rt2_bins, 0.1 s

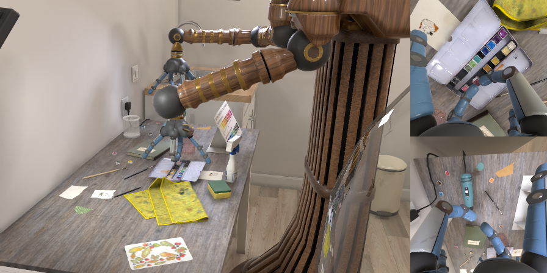R 561 -660 214, 0 0 -100, -55 84 0, 21, tips 0 -20 163, 144 0 160, 0 20 163, -146 0 157. L 511 -162 40, 0 13 -99, 15 98 13, 9, tips 0 15 163, 137 0 165, 0 -14 163, -137 0 164. Base. Camera 342 1566 749, 3 -95 -33, -100 -4 3

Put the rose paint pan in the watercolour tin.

0 128 128 128 128 128 128 228 128 128 128 128 128 128 128 128 128 128 128 128 129 128 124 129 128 127 255 128 128 128 128 128 128 128 128 128 128 128 128 128 128 128
